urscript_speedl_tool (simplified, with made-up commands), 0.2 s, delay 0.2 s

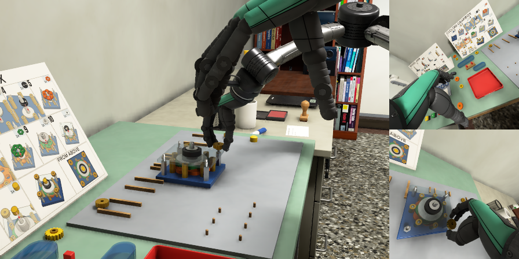R 61 331 1009, 0 100 0, -64 0 77, 29, tips 15 24 124, 24 69 125, 6 69 125, -9 40 61, -21 39 57. L 74 101 434, 0 100 0, 98 0 -22, 96, tips 15 12 123, 21 -106 124, 4 -106 125, -13 -107 122, -28 -104 102. Base. Camera 408, 0 28 96, 100 -1 0

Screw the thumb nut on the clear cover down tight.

right: speedl(in_tool([-0.001, 0.000, -0.004, 0.00, 0.00, -1.70]), a=5)
right: rq_move(207)
right: set_thumb([0.000, 0.017, 0.001])
right: set_index([0.004, -0.005, 0.000])
right: set_middle([0.000, -0.009, 0.000])
right: set_ring([0.000, 0.000, 0.000])
right: set_little([0.000, 0.000, 0.000])
left: speedl(in_tool([0.000, 0.000, 0.000, 0.00, 0.00, 0.00]), a=5)
left: rq_move(0)
left: set_thumb([0.000, 0.000, 0.000])
left: set_index([0.000, 0.000, 0.000])
left: set_middle([0.000, 0.000, 0.000])
left: set_ring([0.000, 0.000, 0.000])
left: set_little([0.000, 0.000, 0.000])
set_base([0.000, 0.000, 0.00])
